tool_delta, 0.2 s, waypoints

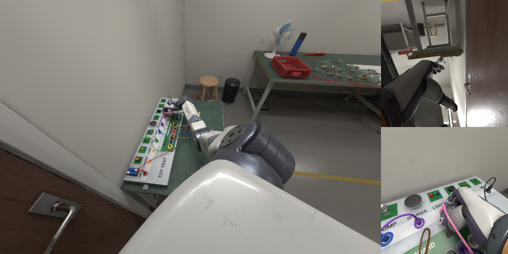R -186 646 661, -42 86 -30, -62 -3 79, 1, tips 18 35 107, 19 56 109, 7 45 62, -10 43 56, -22 42 51. L -194 694 -282, -45 -70 56, -29 -47 -83, 96, tips 15 12 123, 21 -106 124, 4 -106 125, -13 -107 122, -28 -104 102. Base. Head -55 48. Camera 1430, 0 75 66, 100 0 0

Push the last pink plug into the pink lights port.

R502500499500500500501t503525483i505478484m500500500r500500500l500500500 L500501500500500500500 B499500500 E501500
